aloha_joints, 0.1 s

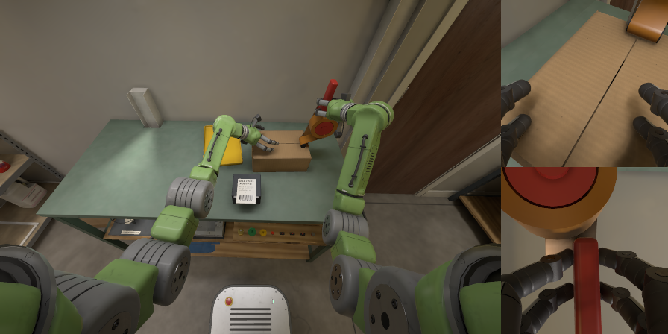R joints 16 20 27 89 49 -90 -77, 728 -290 1174, 89 13 -43, -12 99 5, 16, tips 18 -14 146, 18 17 146, -18 16 146, -18 -16 145. L joints -10 32 39 23 64 -71 50, 738 -78 991, 40 -69 -61, -86 -51 0, 100, tips 18 58 146, 18 -58 147, -18 -61 146, -18 58 147. Torso joints 747. Base. Head 0 52. Camera 107 -2 1587, 61 0 -79, 0 -100 0
[-0.182, 0.550, 0.673, 0.393, 1.109, -1.242, 0.865, 0.79, 0.018, 0.058, 0.146, 0.018, -0.058, 0.147, -0.018, -0.061, 0.146, -0.018, 0.058, 0.147, 0.285, 0.343, 0.477, 1.562, 0.863, -1.566, -1.352, 0.12, 0.018, -0.014, 0.146, 0.018, 0.017, 0.146, -0.018, 0.016, 0.146, -0.018, -0.016, 0.145, 0.747, 0.000, 0.000, 0.000, -0.001, 0.908]

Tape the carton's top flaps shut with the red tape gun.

[-0.186, 0.547, 0.661, 0.395, 1.094, -1.227, 0.850, 0.79, 0.018, 0.058, 0.146, 0.018, -0.058, 0.146, -0.018, -0.059, 0.147, -0.018, 0.058, 0.148, 0.168, 0.319, 0.496, 1.596, 0.725, -1.571, -1.317, 0.01, 0.019, 0.012, 0.132, 0.018, -0.016, 0.129, -0.018, -0.018, 0.128, -0.018, 0.014, 0.130, 0.746, 0.000, 0.000, 0.000, -0.004, 0.907]
